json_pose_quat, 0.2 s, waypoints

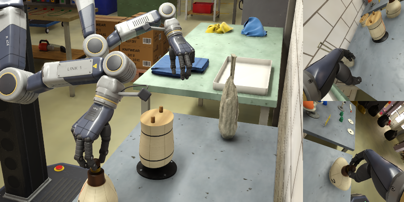R 462 -427 168, 0 0 -100, -32 -95 0, 19, tips 15 29 124, 24 62 125, 6 65 125, -10 43 56, -22 42 51. L 511 160 210, 6 -6 -100, -69 71 -9, 66, tips 15 -6 124, 24 -87 126, 6 -87 125, -10 -40 66, -21 -39 60. Base. Camera 844 -1123 659, -30 87 -39, 95 33 0
{"right": {"position": [0.462, -0.427, 0.168], "rotation": [0.001, -0.987, 0.163, -0.002], "gripper": 0.019, "thumb": [0.015, 0.029, 0.124], "index": [0.024, 0.062, 0.125], "middle": [0.006, 0.065, 0.125], "ring": [-0.010, 0.043, 0.056], "little": [-0.022, 0.042, 0.051]}, "left": {"position": [0.511, 0.160, 0.210], "rotation": [0.019, -0.376, 0.926, -0.039], "gripper": 0.066, "thumb": [0.015, -0.006, 0.124], "index": [0.024, -0.087, 0.126], "middle": [0.006, -0.087, 0.125], "ring": [-0.010, -0.040, 0.066], "little": [-0.021, -0.039, 0.060]}, "base": [0.000, 0.000, 0.000]}

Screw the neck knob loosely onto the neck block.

{"right": {"position": [0.460, -0.426, 0.169], "rotation": [0.001, -0.993, 0.120, -0.001], "gripper": 0.023, "thumb": [0.015, 0.026, 0.124], "index": [0.024, 0.065, 0.125], "middle": [0.006, 0.068, 0.125], "ring": [-0.011, 0.042, 0.056], "little": [-0.021, 0.041, 0.051]}, "left": {"index": [0.024, -0.088, 0.126], "middle": [0.006, -0.088, 0.125], "little": [-0.021, -0.040, 0.060]}}
